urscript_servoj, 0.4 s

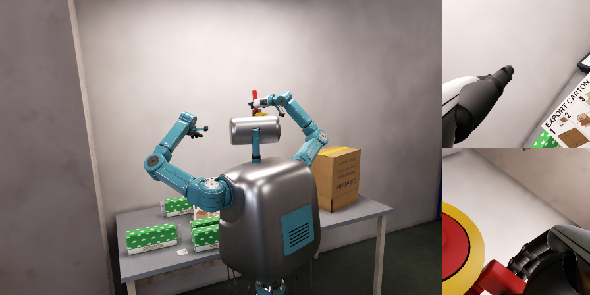R joints 147 73 -81 100 85 -64 -60, 490 -420 1472, 87 -46 -16, 47 88 2, 16, tips 14 28 124, 23 59 125, 6 60 125. L joints 108 17 -55 89 70 -89 34, 526 5 1282, 17 -12 -98, -80 56 -21, 31, tips 56 -104 74, 27 -145 95, 4 -154 102. Torso joints 304. Base. Camera -786 841 1607, 77 -60 -21, -62 -78 -5
servoj([2.5583, 1.2781, -1.4187, 1.7439, 1.4816, -1.1167, -1.0477]) # right
rq_move(212) # right
set_thumb([0.014, 0.028, 0.124]) # right
set_index([0.023, 0.059, 0.125]) # right
set_middle([0.006, 0.060, 0.125]) # right
servoj([1.8858, 0.3000, -0.9523, 1.5604, 1.2290, -1.5519, 0.5856]) # left
rq_move(174) # left
set_thumb([0.056, -0.104, 0.074]) # left
set_index([0.027, -0.145, 0.095]) # left
set_middle([0.004, -0.154, 0.102]) # left
set_torso([0.304])
set_base([0.000, 0.000, 0.0000])

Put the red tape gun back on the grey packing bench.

servoj([2.5592, 1.2743, -1.4189, 1.7401, 1.4820, -1.1205, -1.0500]) # right
rq_move(252) # right
set_thumb([0.012, 0.055, 0.114]) # right
set_index([0.022, 0.047, 0.121]) # right
set_middle([0.005, 0.048, 0.120]) # right
servoj([1.8846, 0.3003, -0.9523, 1.5596, 1.2289, -1.5507, 0.5847]) # left
set_index([0.027, -0.145, 0.096]) # left
set_base([0.048, 0.114, -0.0187])
